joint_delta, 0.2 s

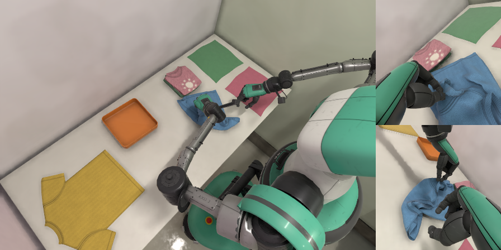R joints 20 101 -47 132 89 -17 -6, 353 -245 124, 1 16 -99, 79 61 11, 16, tips 15 25 124, 15 68 125, 6 44 74, -10 40 66, -21 39 60. L joints 66 18 -87 96 26 -58 70, 478 -121 90, 4 -19 -98, -92 37 -11, 0, tips 15 -44 125, 16 -57 126, 7 -45 63, -10 -43 56, -22 -42 51. Torso joints 277. Base. Camera 204 410 992, 26 -39 -88, -71 -69 10

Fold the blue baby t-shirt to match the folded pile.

R500500500500500500500501t500500500i500500500m500500500r500500500l500500500 L489534507546476502521500t504467483i507532483m500500500r500500500l501500500
